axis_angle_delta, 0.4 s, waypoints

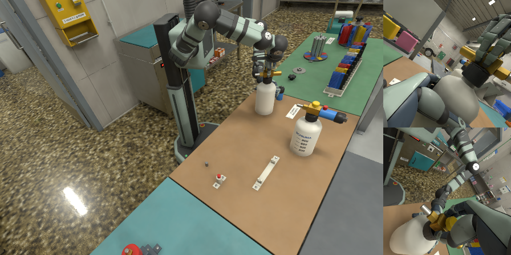R 478 -142 226, 0 0 -100, -20 98 0, 20, tips 12 21 104, 20 54 105, 5 55 106, -8 34 52. L 481 -139 127, -12 -99 0, -99 12 1, 81, tips 12 14 102, 17 -87 104, 3 -87 106, -11 -87 103. Base. Camera 561 -1065 760, -38 62 -68, 91 39 -15

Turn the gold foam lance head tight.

right position: 0.1 -0.1 -0.2; rotation: 0.00 0.00 -1.00 51.3; gripper: 0.6; thumb: 0.3 2.4 -0.8; index: -0.1 -1.0 -0.3; middle: -0.1 -1.5 -0.7; ring: 0.0 0.0 -0.3
left position: 0.1 0.1 0.0; rotation: 0.58 0.64 0.50 0.4; gripper: 7.3; thumb: 0.0 -2.8 0.5; index: 0.0 1.3 0.3; middle: 0.1 1.7 0.0; ring: 0.0 0.5 0.1
base: 0.0 0.0 0.0
